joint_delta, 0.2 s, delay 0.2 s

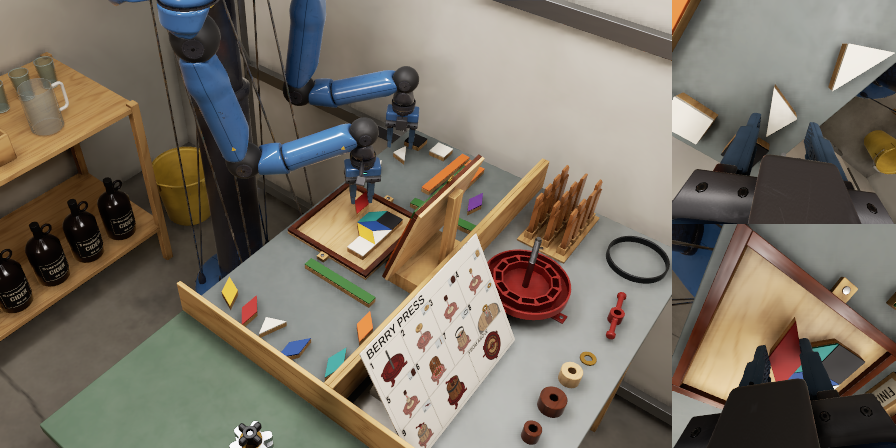R joints -43 7 103 0 -110 -92, 364 53 65, 0 0 -100, 71 71 0, 36. L joints 29 -16 125 0 -109 -88, 294 336 55, 0 0 -100, -85 -52 0, 53. Torso joints 744. Base. Camera 1226 -1112 1349, -46 56 -69, 77 64 0

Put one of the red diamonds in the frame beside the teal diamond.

R501498491500512499491 L499498489498514500500 B500500500
